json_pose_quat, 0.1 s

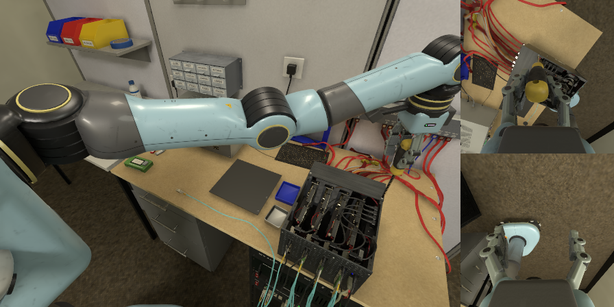R 506 -242 804, -5 0 -100, 0 -100 0, 104. L 547 663 1043, 5 7 -100, 41 -91 -4, 31. Camera 423 132 1419, -42 63 -65, 86 51 -6
{"right": {"position": [0.506, -0.242, 0.804], "rotation": [0.000, 1.000, -0.001, -0.027], "gripper": 0.104}, "left": {"position": [0.547, 0.663, 1.043], "rotation": [0.028, -0.977, -0.207, -0.033], "gripper": 0.031}}

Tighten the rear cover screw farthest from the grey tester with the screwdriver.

{"right": {"position": [0.507, -0.241, 0.804], "rotation": [0.001, 1.000, 0.000, -0.028]}, "left": {"position": [0.548, 0.666, 1.034], "rotation": [0.028, -0.999, -0.025, -0.025], "gripper": 0.000}}
